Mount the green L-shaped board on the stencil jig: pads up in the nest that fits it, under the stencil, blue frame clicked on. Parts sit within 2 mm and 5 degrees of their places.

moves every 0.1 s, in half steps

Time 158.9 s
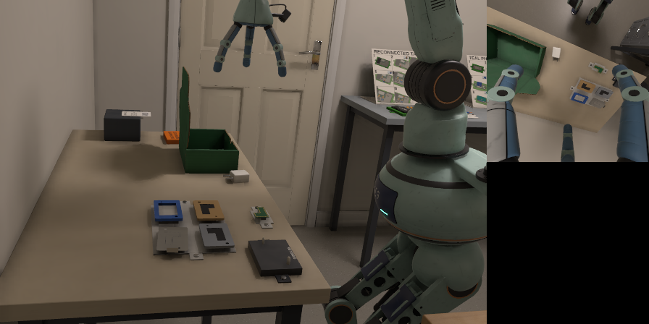C518 R507535524500600500505500400142t500418647i571541647m429541647e589450535

Rt500501500i499500500m501500500
R499506496500506500500t500512500i490494500m510494500
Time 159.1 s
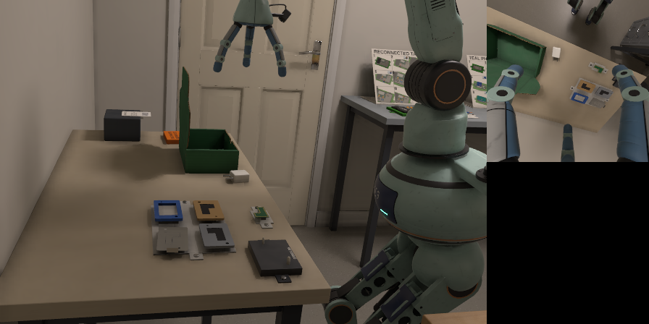C518 R507536524500600500504500400142t500419647i570541647m430541647e589450535

R496514490500514500500
R492530480500528500500t500511499i491495499m509495499
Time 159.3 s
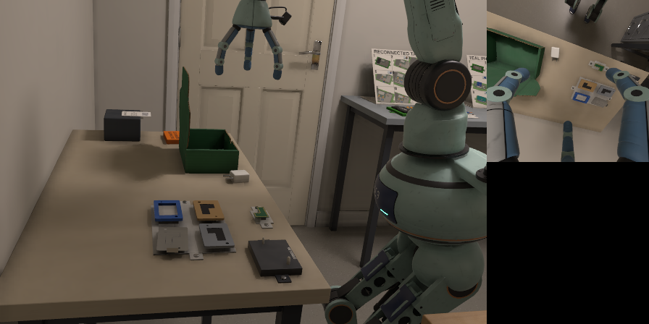C518 R506538522500600500497500400126t500429647i561535647m439535647e589450535

R488548467500548500500t500507499i491495499m509495499
R482566453500570500500t500506500i490495500m510495500
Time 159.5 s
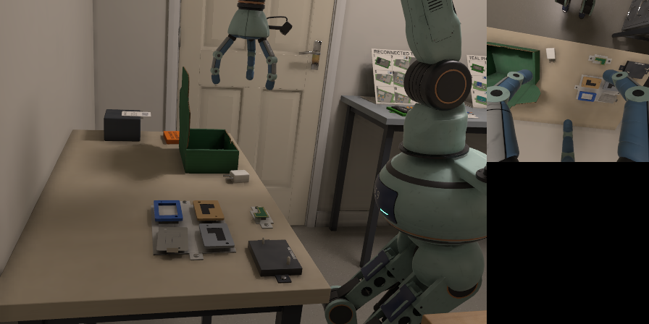C518 R505544518501600500476500403116t500433646i557533646m443533646e586451534

R475576440499588501500t500505500i490494500m510494500
R473582429499602501500t500506500i489494500m511494500
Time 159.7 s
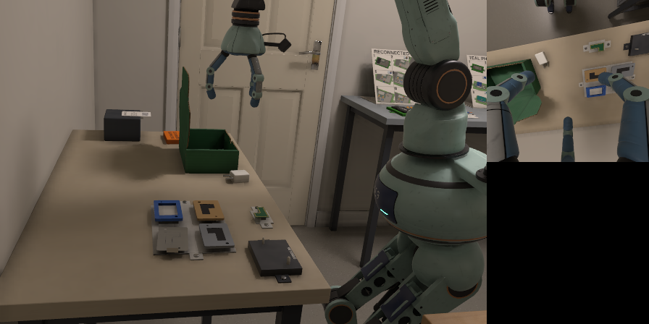C518 R502553511500600500444500417105t500437647i551529647m449529647e580454532

R471580425499608501500t500507500i490494500m510494500
R470582423499612501500t500508500i490494500m510494500
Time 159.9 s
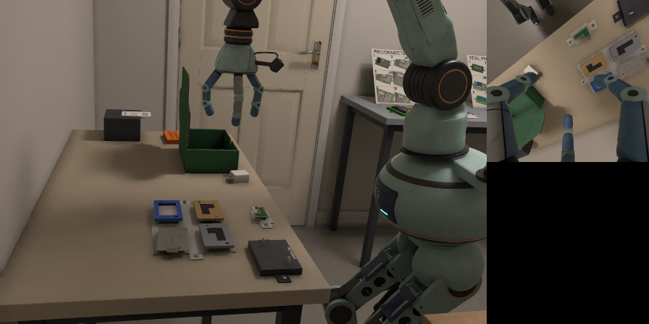C518 R500559505501600500421501439095t500440646i546527647m454527647e573458528

R470582426499610501500t500508500i496497500m504497500
R473584432499602501500t500508500i496497500m504497500
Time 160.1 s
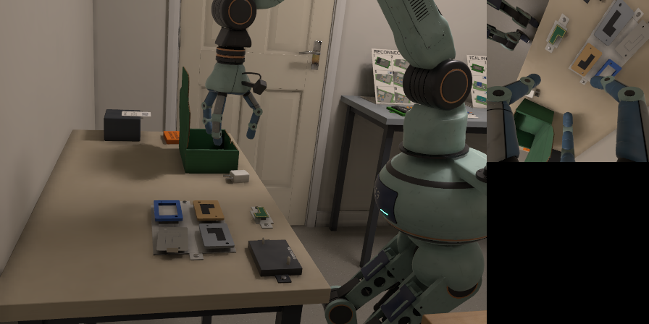C518 R496568497501600501403501476084t500445647i541524647m459524647e567463523

R477582442499586501500t500509500i496498500m504498500
R484576455499566501500t500509500
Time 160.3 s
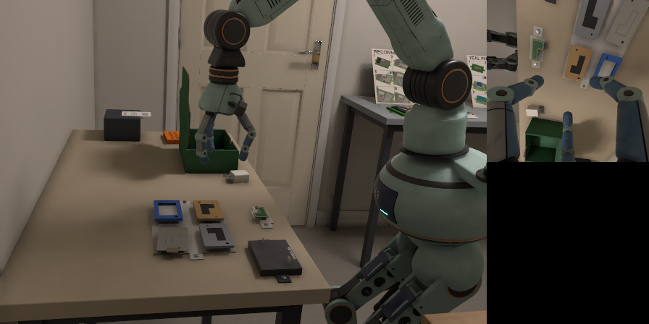C518 R493580489501600501401501515077t500451647i539523647m461523647e561469519

R489566469499546501500t500503500i492496499m508496499
R493550482499528501500t500512498i482490496m518490496
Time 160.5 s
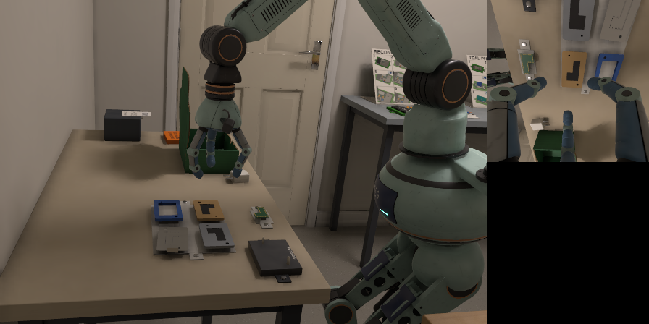C518 R492586486501600501405501530069t500454646i535521646m465521646e557473516

R497534494t500505499i495497499m505497499
R499516499499502501500t500501500i505503501m495503501
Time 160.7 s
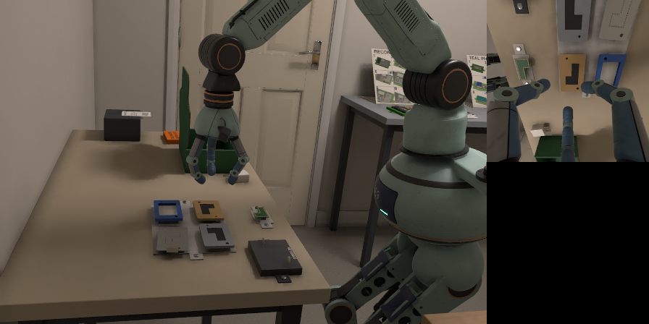C518 R492589486501600500405500532054t500461645i528516645m472516645e556475515

R500506500
hold
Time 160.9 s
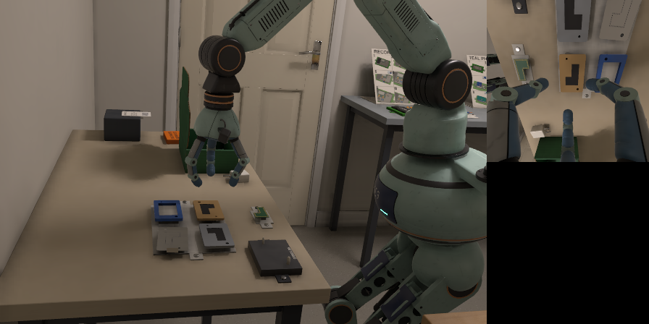C518 R492590486500600500405500533068t500457646i536521646m464521646e555475515

hold
R499504501
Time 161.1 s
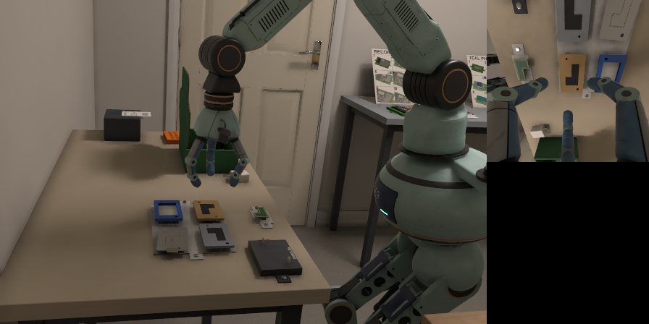C518 R492590486500600500405500532070t500457646i537522647m463522647e555475515

R493526504
R487550504500500503500
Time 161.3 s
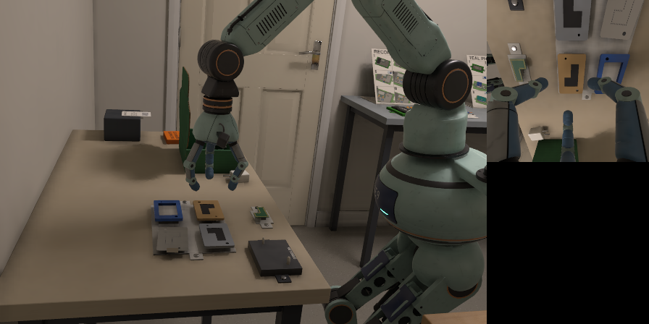C518 R491593486500600500405500532070t500457646i537522647m463522647e554477515

R486560503
R490556501
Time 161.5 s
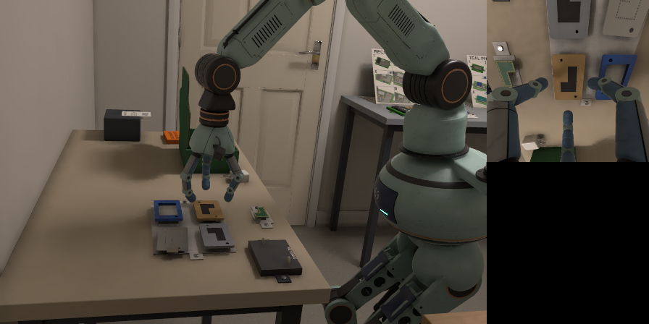C518 R490600487500600500405500532070t500457646i537522647m463522647e551480514

R496542501
R501526501500500500500
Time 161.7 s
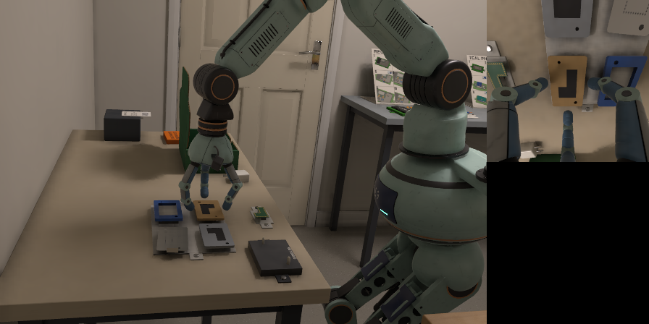C518 R489604487499600500405499532070t500457646i537522647m463522647e549483513

R500510500
R500502500
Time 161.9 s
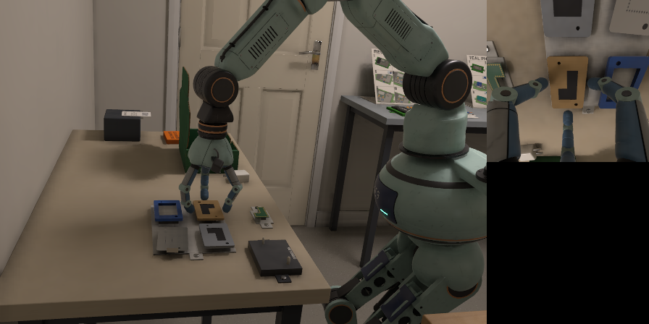C518 R489605487499600500405499532070t500457646i537522647m463522647e549484513

hold
hold
Rt500505500i495497500m505497500
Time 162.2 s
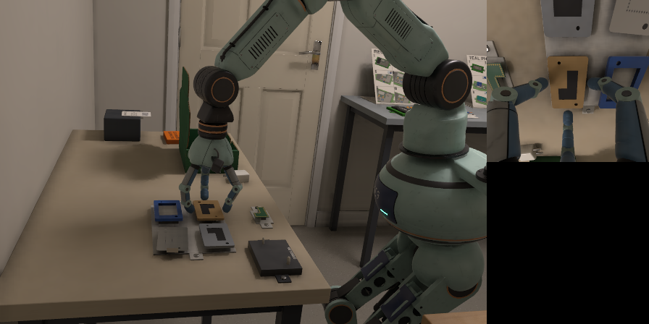C518 R489605487499600500405499532070t500457646i537522647m463522647e549484513

Rt500511500i490494500m510494500
Rt500512500i490494500m510494500
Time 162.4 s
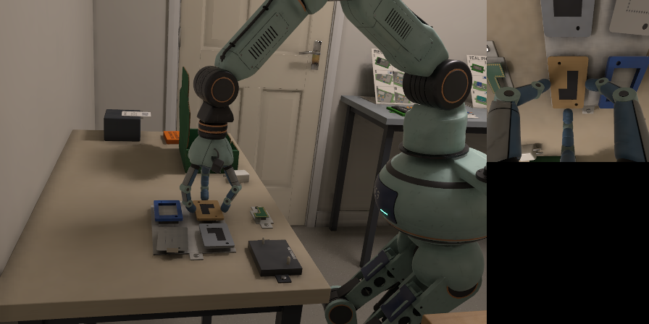C518 R489605487499600500405499532059t500462647i533519647m468519647e549484513

Rt500501500i498498499m502499499
Rt500502499i495496498m504497498
hold
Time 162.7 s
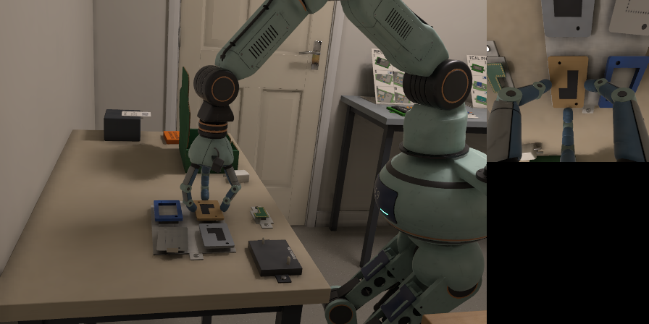C518 R489604487499600500405499532057t500463646i531519646m469518646e549484513

Rt500507498i492495498m507496498
Rt500507499i494495499m506497499
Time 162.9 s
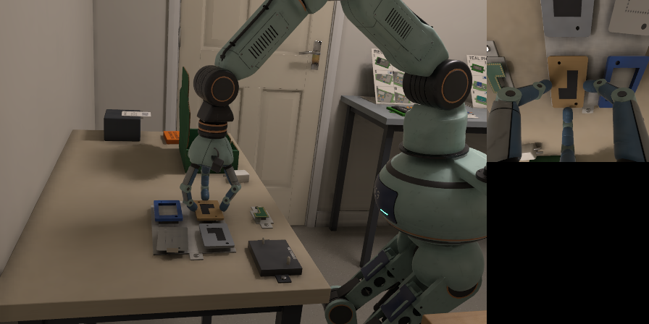C518 R489604487499600500405499532053t500465646i530518646m471516645e549484513

Ri493496499m506497499
Ri493495498m506497499
Rt500505499i491494497m507496498
R500502500t500506499i490494497m508495498
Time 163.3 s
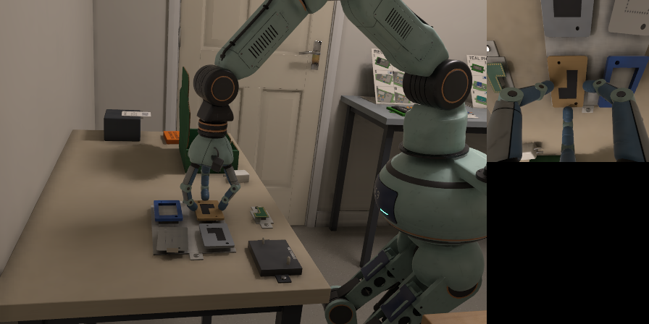C518 R489604487499600500405499533051t500467646i530518646m472516645e549484513

R501482499i490493497
R503460497500496500500
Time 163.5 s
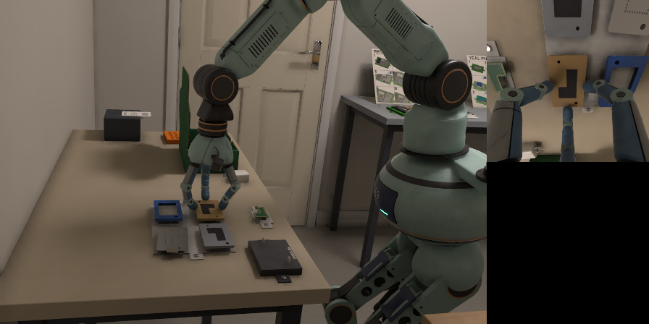C518 R489603487500600500405500533049t500466646i528518646m473515645e549483513

R507456490500482500500
R513468482500466500500
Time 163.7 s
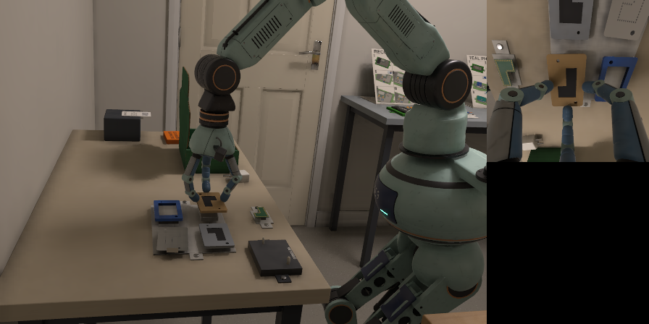C518 R490598486499600500404500527049t500466646i528518646m474515645e552480514

R520482469500444500500
R529494458501422499500
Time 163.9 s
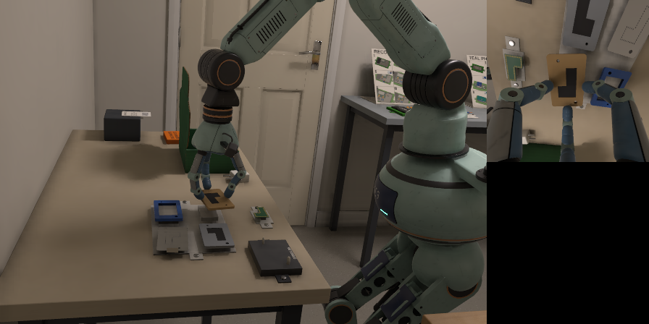C518 R492596483499600500400499508049t500466646i528518646m474515645e553478512

R538498447503402500500
R543500438500390500500
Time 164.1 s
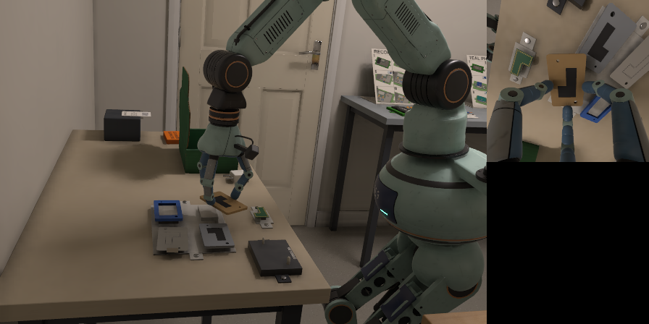C518 R496596477499600501404500472049t500466647i528518646m474515645e555478510

R545500437500386500500
R543500436500384500500
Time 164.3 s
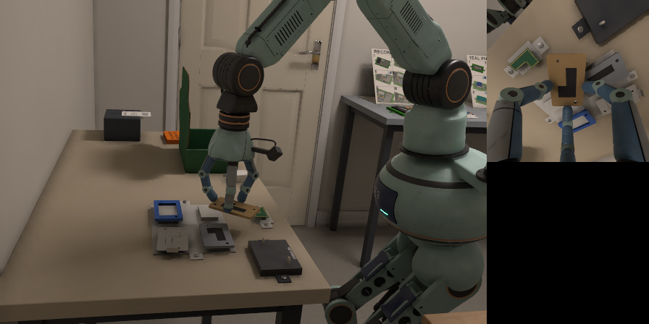C518 R501596470499600500425499434049t500466647i528518646m474515645e557477507

R542500437501386499500
R545500437501384499500
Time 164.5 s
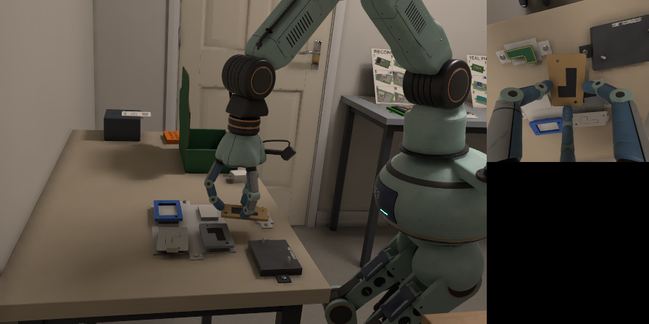C518 R506596463499600500460500409049t500466647i528518646m474515645e559477503

R545500437500384500500
R545500437500382500500
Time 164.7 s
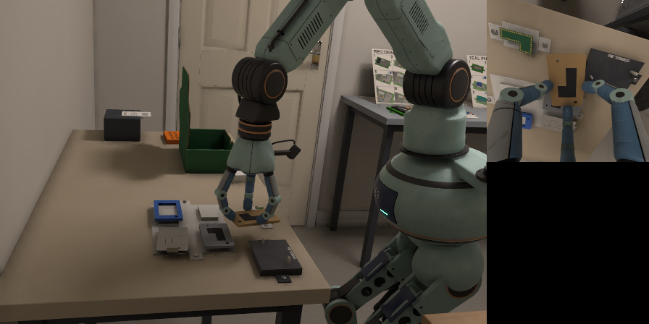C518 R510596456499600500502500400049t500466647i528518646m474515645e561477500

R545500437500384500500
R543502438500388500500
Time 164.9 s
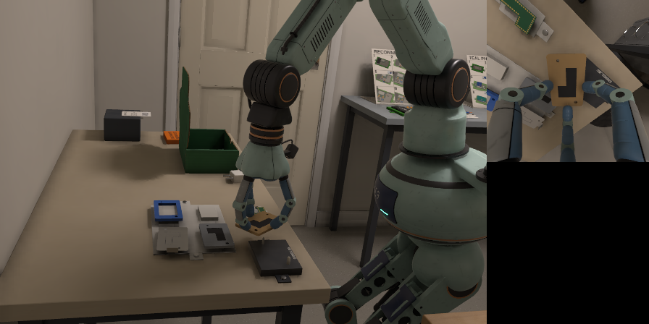C518 R515596450499600500544500410049t500466647i528518646m474515645e563477497

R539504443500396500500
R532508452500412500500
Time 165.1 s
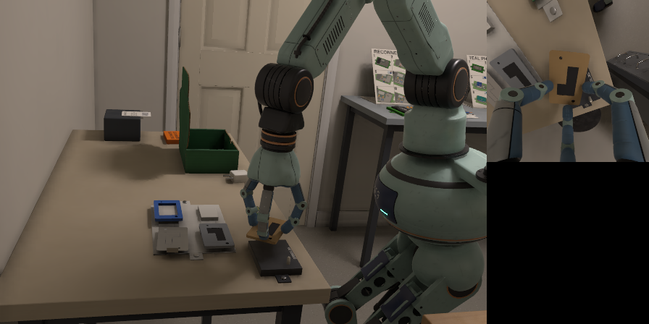C518 R520596443499600500576501435046t500466647i527518646m477513644e565478493

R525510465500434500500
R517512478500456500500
